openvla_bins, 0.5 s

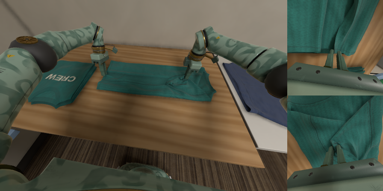R 255 -116 581, 0 58 82, -15 81 -57, 12. L -244 -138 604, -4 81 58, -13 57 -81, 11. Base. Head 9 54. Camera 447, 0 -58 -81

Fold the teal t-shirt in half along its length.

126 123 132 138 127 127 61 128 126 128 138 129 127 62 128 128 128 128 128
